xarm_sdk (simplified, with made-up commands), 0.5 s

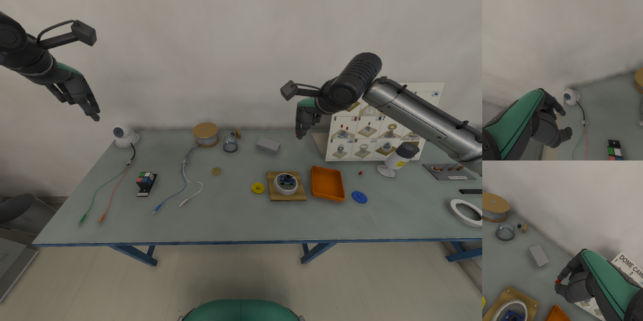R 592 -176 877, 2 -1 -100, 100 0 2, 0, tips 15 36 124, 16 55 126, 6 44 73, -10 40 64, -21 39 58. L 581 382 954, 0 0 -100, -87 -49 0, 14, tips 15 -26 125, 15 -67 126, 6 -43 75, -10 -40 66, -22 -39 60. Base. Head 0 32. Camera 202 0 1178, 68 0 -74, 0 -100 0
right.set_servo_cartesian([592.1, -175.8, 877.4, 179.1, 0.3, 90.3])
right.set_gripper_position(0)
right.move_thumb(14.9, 35.8, 124.4)
right.move_index(16.0, 55.5, 125.8)
right.move_middle(6.3, 43.6, 72.6)
right.move_ring(-9.9, 40.0, 64.2)
right.move_little(-20.9, 39.3, 57.7)
left.set_servo_cartesian([581.5, 382.5, 954.3, -179.9, -0.1, -60.8])
left.set_gripper_position(121)
left.move_thumb(14.5, -26.3, 124.5)
left.move_index(15.3, -66.6, 125.6)
left.move_middle(6.3, -43.3, 74.6)
left.move_ring(-9.7, -40.4, 65.9)
left.move_little(-21.7, -39.0, 59.6)
base.move(0.0, 0.0, 0.0)
head.move(0.0, 32.2)

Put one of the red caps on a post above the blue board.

right.set_servo_cartesian([534.2, -171.3, 820.1, 179.1, 0.4, 90.3])
right.move_thumb(15.2, 37.8, 123.9)
right.move_index(16.2, 53.4, 125.2)
right.move_middle(6.2, 43.5, 72.4)
right.move_ring(-10.0, 40.1, 64.2)
right.move_little(-20.5, 39.3, 57.5)
left.set_servo_cartesian([581.4, 382.4, 954.3, -179.8, -0.1, -60.8])
left.set_gripper_position(122)
left.move_thumb(14.5, -26.4, 124.5)
left.move_index(15.2, -66.9, 125.6)
left.move_middle(6.2, -43.1, 74.5)
left.move_ring(-9.8, -40.4, 66.0)
left.move_little(-21.5, -39.0, 59.7)
